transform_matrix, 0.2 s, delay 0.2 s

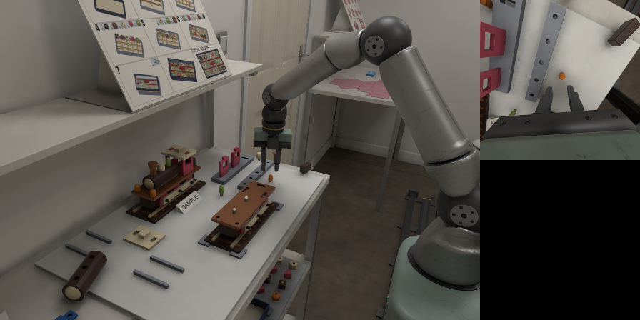R 549 -156 73, -1 1 -100, -90 -44 0, 29. Base. Camera 165 837 591, 40 -81 -43, -89 -46 4
matrix: 0.440 -0.898 -0.006 0.549 -0.898 -0.440 0.007 -0.156 -0.009 0.002 -1.000 0.073; gripper: 0.029
base: 0.000 0.000 0.000

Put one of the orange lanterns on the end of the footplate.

matrix: 0.500 -0.866 -0.003 0.551 -0.866 -0.500 0.004 -0.176 -0.005 0.001 -1.000 0.058
